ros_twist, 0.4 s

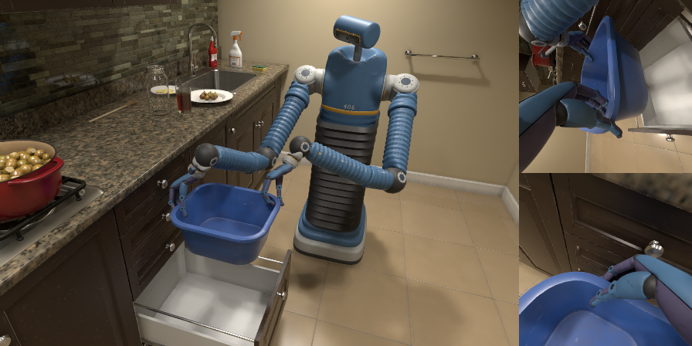R 1002 -507 600, 43 17 -89, -1 -98 -19, 7, tips 14 27 146, 23 49 142, 7 48 142, -11 48 138. L 827 -190 610, 40 19 -90, -55 84 -7, 27, tips 14 -21 146, 23 -61 142, 6 -64 142, -11 -65 138. Camera 1909 70 1335, -84 -26 -47, -31 95 3

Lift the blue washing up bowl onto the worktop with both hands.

right_twist: {linear: {x: 0.000, y: -0.001, z: 0.086}, angular: {x: 0.00, y: 0.00, z: 0.00}}
right_gripper: {position: 0.000}
right_thumb: {thumb_x: 0.000, thumb_y: 0.000, thumb_z: 0.000}
right_index: {index_x: 0.000, index_y: 0.000, index_z: 0.000}
right_middle: {middle_x: 0.001, middle_y: 0.003, middle_z: 0.003}
right_ring: {ring_x: 0.000, ring_y: 0.000, ring_z: 0.000}
left_twist: {linear: {x: -0.001, y: 0.001, z: 0.087}, angular: {x: 0.00, y: 0.00, z: 0.00}}
left_gripper: {position: 0.012}
left_thumb: {thumb_x: 0.000, thumb_y: 0.000, thumb_z: 0.000}
left_index: {index_x: 0.000, index_y: 0.000, index_z: 0.000}
left_middle: {middle_x: 0.000, middle_y: 0.000, middle_z: 0.000}
left_ring: {ring_x: 0.000, ring_y: 0.000, ring_z: 0.000}
